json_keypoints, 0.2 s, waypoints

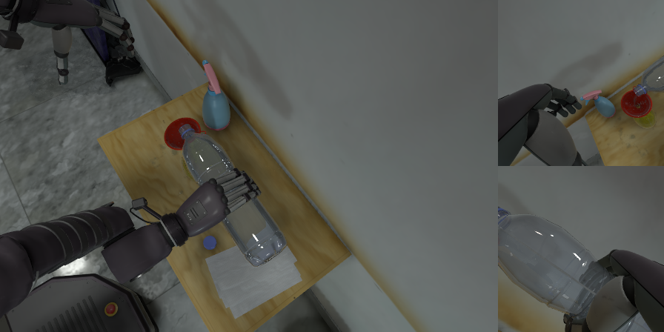R 714 -43 201, 79 1 -62, 62 0 79, 27, tips 18 21 137, 20 66 138, 4 61 138, -13 68 136, -28 87 120. L 597 267 365, 0 0 -100, -100 0 0, 114, tips 15 24 137, 21 -109 141, 4 -109 140, -13 -110 136, -28 -111 118. Camera 562 -266 870, 27 34 -90, 82 -57 3
{"right": {"points": [619.2, -44.0, 275.2, 698.9, -42.7, 182.4, 728.2, -42.7, 219.7], "thumb": [18.4, 21.1, 137.5], "index": [19.7, 65.9, 138.2], "middle": [4.1, 61.1, 137.8], "ring": [-12.6, 68.3, 135.6], "little": [-28.2, 86.8, 120.5]}, "left": {"points": [597.4, 267.0, 485.1, 530.1, 266.9, 365.2, 664.3, 266.9, 364.9], "thumb": [15.0, 24.4, 137.4], "index": [21.1, -109.2, 140.6], "middle": [4.0, -109.3, 140.5], "ring": [-12.6, -110.0, 135.9], "little": [-28.1, -111.1, 118.1]}}

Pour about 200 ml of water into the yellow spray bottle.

{"right": {"points": [619.0, -43.7, 277.6, 702.7, -42.8, 190.1, 722.9, -42.7, 215.5], "thumb": [18.7, 53.6, 128.4], "index": [19.5, 49.1, 134.7], "middle": [4.1, 58.9, 136.9], "ring": [-12.4, 63.7, 134.4], "little": [-27.9, 85.4, 120.6]}, "left": {"points": [597.3, 266.7, 485.2, 530.0, 266.7, 365.3, 664.2, 266.7, 365.2]}}
